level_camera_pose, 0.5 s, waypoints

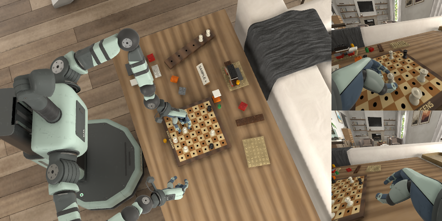R -101 1709 279, 23 65 73, 96 -1 -29, 18, tips 13 18 104, 13 61 105, 5 36 62, -8 33 55. L -88 1816 527, 21 74 -63, -95 0 -32, 18, tips 12 -18 104, 13 -61 106, 5 -37 59, -9 -34 54. Base. Camera 1868, -9 94 32, 100 9 0
R475927320523565573596499471018t500500500i500500500m500500500r500500500 L478954382521574437405500468018t500500500i500500500m500500500r500500500 B500500500

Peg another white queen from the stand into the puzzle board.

Rr500500499 L478951382521574437405500468019m500500503r500500501
